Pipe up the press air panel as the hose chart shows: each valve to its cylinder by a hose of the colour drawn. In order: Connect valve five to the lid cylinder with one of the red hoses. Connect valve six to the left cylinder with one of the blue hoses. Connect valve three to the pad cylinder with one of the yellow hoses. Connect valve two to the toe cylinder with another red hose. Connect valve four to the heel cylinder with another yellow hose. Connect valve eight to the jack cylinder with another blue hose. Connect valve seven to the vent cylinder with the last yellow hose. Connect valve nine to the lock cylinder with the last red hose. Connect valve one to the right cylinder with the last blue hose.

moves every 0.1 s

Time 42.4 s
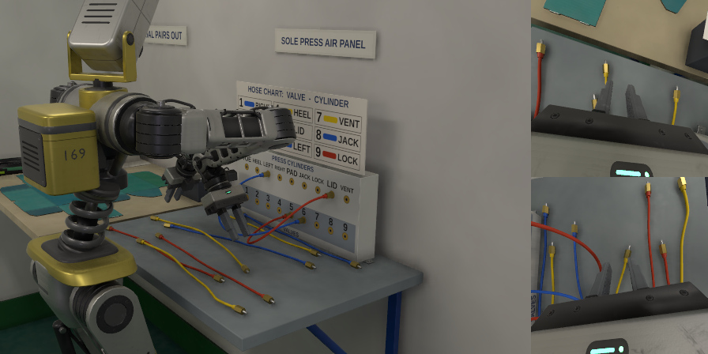C514 R489632616541582460430500429030e509557589 L428634706458581542571500570024e388559699

R501520487499519499500 L471516501500482500500
R502521491500515499500 L480516502500486500500
R503519495500511500500 L489516501500490500500
R502512499 L496510501500495500500
R501505500500502500500 L499504501500498500500
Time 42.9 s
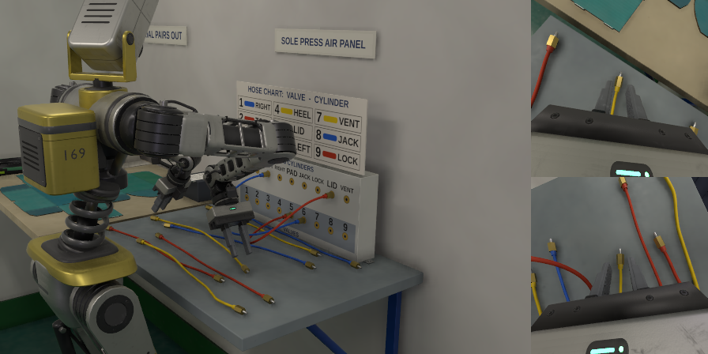C514 R489642612531581450415500448030e509564586 L419642707450581531553500585024e384562698

hold
hold
R502509497500498500500 L496510502500502500500
R504518493500496501500 L493519504500503499500
R504520493 L492521504
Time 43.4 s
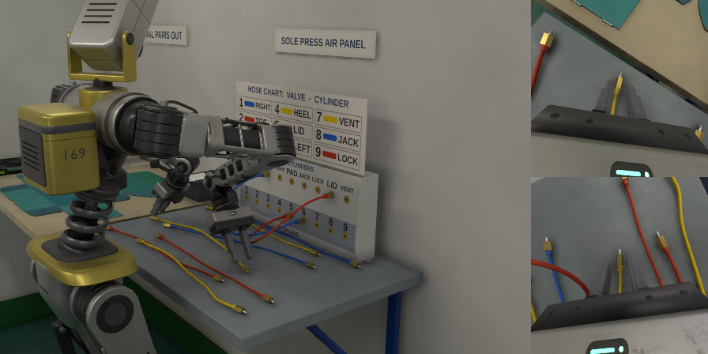C514 R490646610532581451416500446030e509566586 L417646708451581532554500584024e383564698

R503516495500499500500 L495516503500501500500
R502509498 L497510501
hold
hold
R500501500500500500470 L500501500500500500476
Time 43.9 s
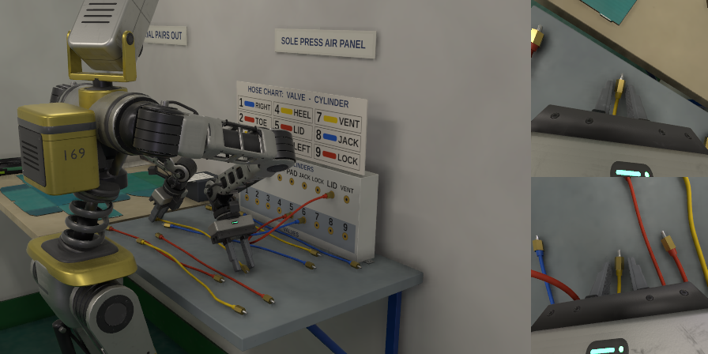C514 R491650609532581451416500445030e509568585 L416650708451581533555500584024e383566698

hold
hold
hold
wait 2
R498492499500497500500 L501492502500503498500
R497481500500495500500 L504482503500506497500
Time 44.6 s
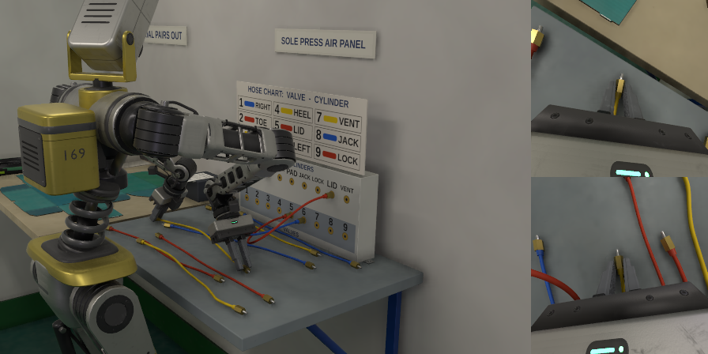C514 R491649609533581452417500444015e509568585 L416649708452581533556500583015e382565698

R498470504500492500500 L512471507500510496500
R501464508500490500500 L521466511500513495500
R503462513500488500500 L528465514500515493500
R504462515500487500500 L531468515501516492500
R504466517500486500500e496467508 L532472513501516492500
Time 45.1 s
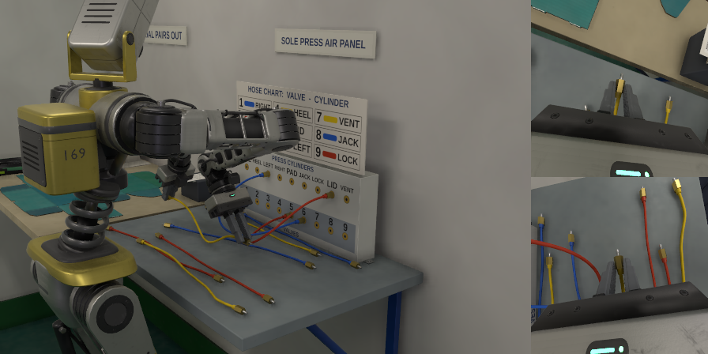C514 R491631614541581459430500429015e511555586 L427632714470585543574492567015e378557699

R505470518500486500500e493467509 L532477511501517492500
R504474518500486500500e494474506 L531483509501517491500
R504477517500486500500 L530487507500517491500
R504480517500486500500 L528490504500517491500
R504483517500486500500 L527492503501517491500e495493500
